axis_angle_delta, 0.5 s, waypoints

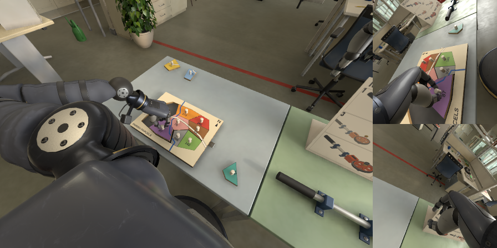R 610 13 331, 0 0 -100, 100 0 0, 12, tips 15 28 124, 16 66 126, 6 43 74, -10 40 66, -21 39 60. L 272 367 49, -1 1 -100, -79 62 1, 3, tips 15 -34 125, 16 -58 126, 6 -44 67, -10 -41 59, -22 -40 54. Base. Head 45 55. Camera 101 51 557, 40 41 -82, 71 -70 0

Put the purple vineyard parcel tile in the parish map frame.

right position: 0.0 0.0 0.0; gripper: 1.2; thumb: 0.0 0.0 0.1; index: 0.0 0.0 0.0; middle: 0.0 0.0 0.0; ring: 0.0 0.0 0.0; little: 0.0 0.0 0.0
left position: -0.1 -0.1 -1.0; gripper: 0.0; thumb: 0.1 -0.7 -0.2; index: 0.1 0.7 -0.2; middle: 0.0 0.0 0.0; ring: 0.0 0.0 0.0; little: 0.1 0.0 0.1
